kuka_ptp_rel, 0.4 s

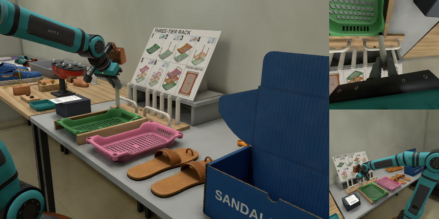R joints -32 -21 128 1 33 -1, 492 268 920, 54 34 -77, -53 85 1, 16. Base. Camera 91 -925 1195, 44 85 -29, 89 -46 1

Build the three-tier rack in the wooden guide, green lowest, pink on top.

PTP_REL {A1 0.17, A2 0.40, A3 -0.17, A4 0.98, A5 0.66, A6 -0.58}
GRIP(0.4)
